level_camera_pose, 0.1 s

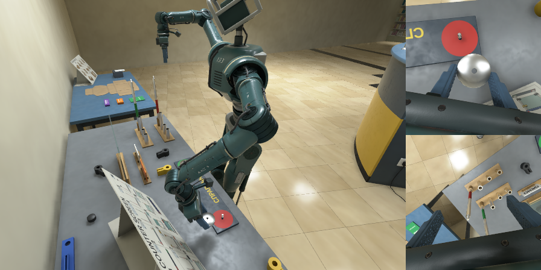R -220 244 1273, 0 100 0, 11 0 -99, 110. L 6 638 472, 44 90 5, 11 0 -99, 55. Base. Camera 721, 0 52 85, 100 0 0
R445561568500600500511500401110 L501659368544590505511500401055 B500500500

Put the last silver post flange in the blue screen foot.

L508658378544590500498501400046
